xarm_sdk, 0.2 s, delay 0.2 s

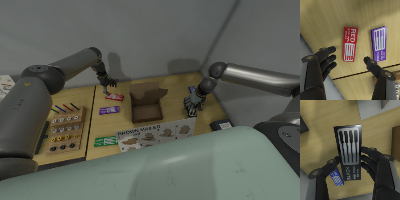R 392 -372 913, -1 2 -100, 26 96 1, 51, tips 0 -34 145, 23 35 146, 0 35 147, -23 35 147. L 674 192 897, -1 0 -100, -92 40 1, 71, tips 0 45 145, 23 -44 146, 0 -44 146, -23 -44 146. Base. Head -12 58. Camera 123 -16 1537, 52 -11 -85, -21 -98 0
right.set_servo_cartesian([392.3, -372.1, 913.2, 179.2, -0.5, 164.7])
right.set_gripper_position(344)
right.move_thumb(0.0, -33.7, 144.6)
right.move_index(23.0, 34.9, 146.5)
right.move_middle(0.0, 34.9, 146.7)
right.move_ring(-23.0, 34.8, 146.6)
left.set_servo_cartesian([674.4, 192.4, 896.9, 179.6, 0.0, -113.6])
left.set_gripper_position(481)
left.move_thumb(0.0, 45.3, 144.8)
left.move_index(23.0, -43.6, 146.4)
left.move_middle(0.0, -43.7, 146.5)
left.move_ring(-23.0, -43.6, 146.4)
base.move(0.0, 0.0, 0.0)
head.move(-11.9, 57.9)

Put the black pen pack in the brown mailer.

right.set_servo_cartesian([404.9, -317.7, 918.3, 179.3, -0.2, 182.8])
right.set_gripper_position(243)
right.move_thumb(0.0, -23.4, 142.4)
right.move_index(23.0, 28.8, 145.4)
right.move_middle(0.0, 30.5, 145.6)
right.move_ring(-23.0, 28.8, 146.0)
left.set_servo_cartesian([674.4, 192.3, 896.7, 179.6, -0.1, -113.6])
left.set_gripper_position(484)
left.move_index(23.0, -43.4, 146.4)
left.move_middle(0.0, -43.6, 146.5)
left.move_ring(-23.0, -43.4, 146.4)
